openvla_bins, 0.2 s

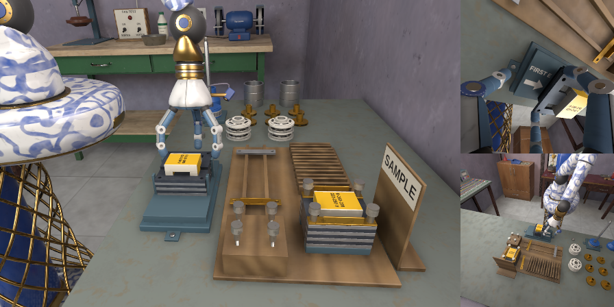R -82 -10 657, 1 97 24, -10 24 -97, 101, tips 0 -56 148, 52 25 147, -55 26 147. Base. Camera 355, -3 -88 -47

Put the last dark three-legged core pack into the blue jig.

127 130 126 128 128 128 155 128 128 128 128 128 128 128 128 128 128 128 128
